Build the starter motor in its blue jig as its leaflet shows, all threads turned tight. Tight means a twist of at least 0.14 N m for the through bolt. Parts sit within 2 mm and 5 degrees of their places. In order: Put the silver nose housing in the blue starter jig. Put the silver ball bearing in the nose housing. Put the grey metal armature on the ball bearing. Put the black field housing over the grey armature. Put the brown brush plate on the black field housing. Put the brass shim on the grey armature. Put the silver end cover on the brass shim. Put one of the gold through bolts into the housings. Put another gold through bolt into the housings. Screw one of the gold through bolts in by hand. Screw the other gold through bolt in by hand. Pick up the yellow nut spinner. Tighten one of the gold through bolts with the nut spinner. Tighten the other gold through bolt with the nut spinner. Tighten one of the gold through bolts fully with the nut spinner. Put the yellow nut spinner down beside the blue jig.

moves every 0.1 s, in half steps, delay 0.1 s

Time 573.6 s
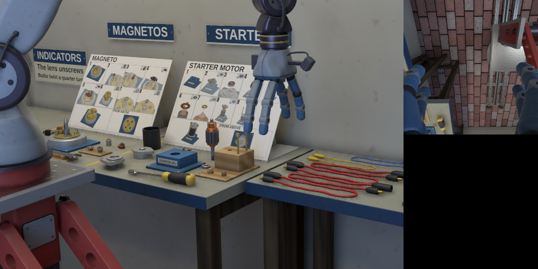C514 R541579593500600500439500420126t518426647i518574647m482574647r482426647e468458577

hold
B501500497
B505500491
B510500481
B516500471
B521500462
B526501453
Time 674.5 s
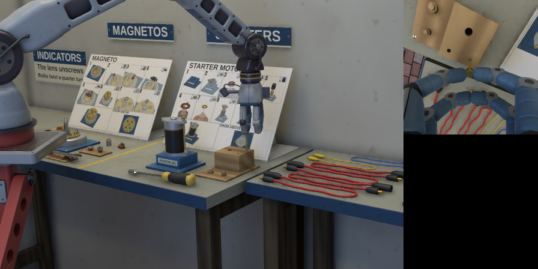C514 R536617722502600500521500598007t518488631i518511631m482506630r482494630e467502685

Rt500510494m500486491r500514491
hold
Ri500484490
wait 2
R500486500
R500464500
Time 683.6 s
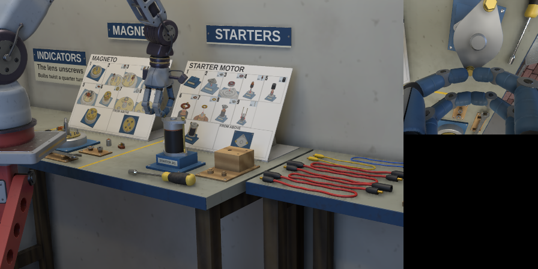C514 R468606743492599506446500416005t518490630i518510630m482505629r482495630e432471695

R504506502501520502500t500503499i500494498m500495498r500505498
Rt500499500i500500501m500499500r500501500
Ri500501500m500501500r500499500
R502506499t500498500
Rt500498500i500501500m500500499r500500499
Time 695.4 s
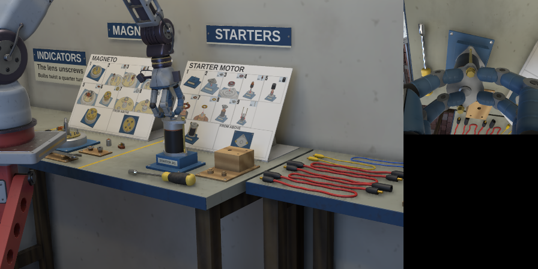C514 R476607740510599497523500597016t518484630i518516631m482515630r482484631e431471696

R499500517500386500500
R496500517500388500500
R493500514500390500500
R491500513500390500500
R489500512500390500500
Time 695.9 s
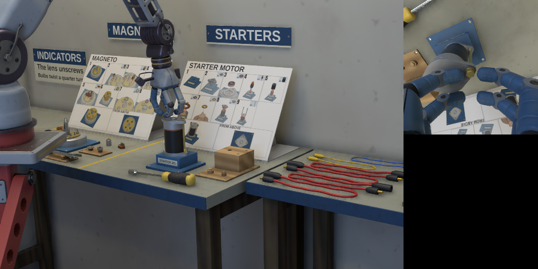C514 R475607744508599507431500573016t518484630i518516631m482515630r482484631e431471695

R487500509500390500500
R487500506500400500500
R492500503500438500500
R497500502500476500500
hold
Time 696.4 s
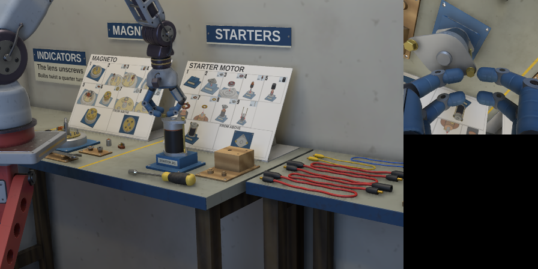C514 R473607745502599510401500515016t518484630i518516631m482515630r482484631e432471695

R500500500
hold
R500500500501500502500
Rt500502500i500498500m500498500r500502500
Rt500505500i500495500m500495500r500505500
Ri500495500
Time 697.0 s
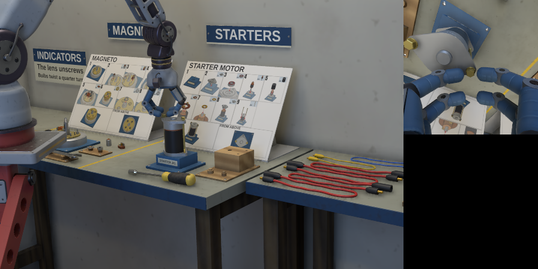C514 R472607745501599511401500515013t518486630i518514631m482514630r482486631e432471694

Rt500504500i500495500m500495500r500505500
Rt500503500i500495500m500495500r500505500
Rt500498500i500500499m500495500r500505500
R500502500i500500499m500495500r500505500
Rt500503498i500493496m500495497r500505497
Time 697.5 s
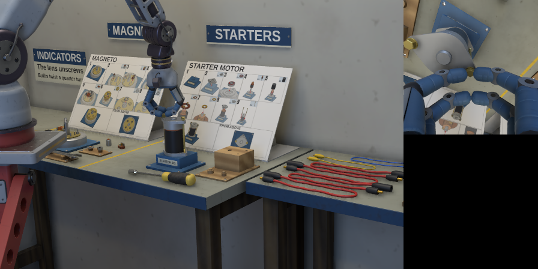C514 R472607745501599511401500515008t518488631i518511631m482507630r482493631e432471694

R502502499500504500500t500505498i500492496r500505496
R503500498500518500500t500506498i500491496m500495496r500505496
R506500498500536500500t500504499i500494498m500497498r500503498
R509500496500566500500
R512502492500592500500i500493497r500504498
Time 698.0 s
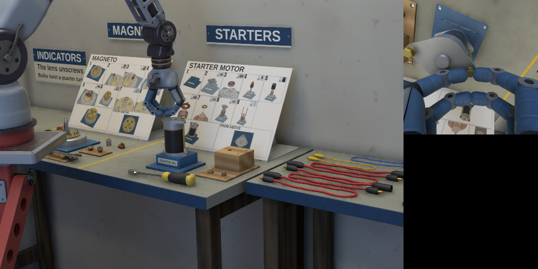C514 R474607745504599510408499540005t518489630i518510631m482506629r482494630e432471694

R512502490500606500500
R511502488500608500500
R507502486500608500500
R506502484500608500500
R504502483500610500500
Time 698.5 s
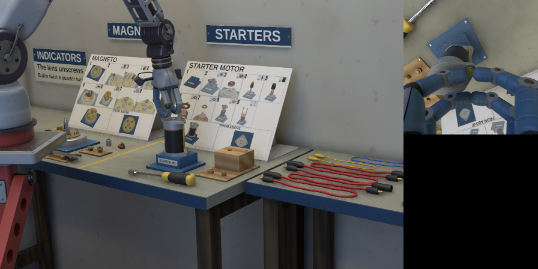C514 R476607742510599503478499598005t518490630i518511631m482506629r482494630e431471695

R500502481500614500500
R495502482498618501500
R492500484498618501500
R489502486500618500500t500503498i500492496m500495498
R487502487500618500500
